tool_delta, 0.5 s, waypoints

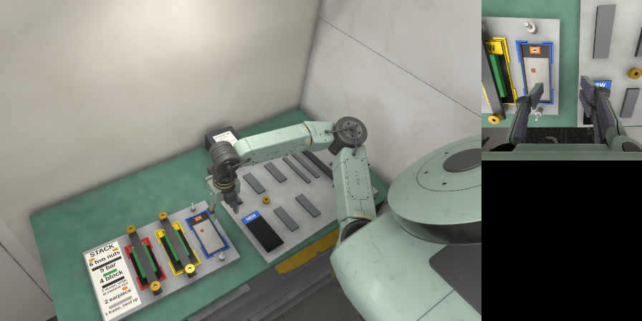R -17 925 640, -1 100 0, 85 0 53, 65. Base. Camera 1021, 3 73 68, 100 -4 0

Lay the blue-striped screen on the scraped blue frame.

R415597516500500495510 B500500500
